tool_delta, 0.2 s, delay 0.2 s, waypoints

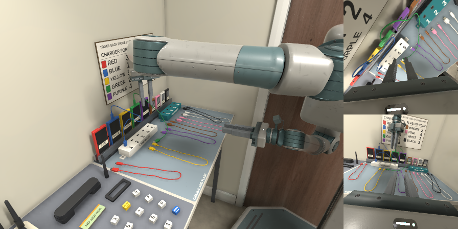R 237 456 735, -86 10 50, 50 -1 87, 26. L -125 376 849, 1 100 -4, 92 0 40, 27. Base. Camera 569, -1 46 89, 100 1 0

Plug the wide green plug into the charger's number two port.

R500500500500500501500 L477511518510467553500 B500499499
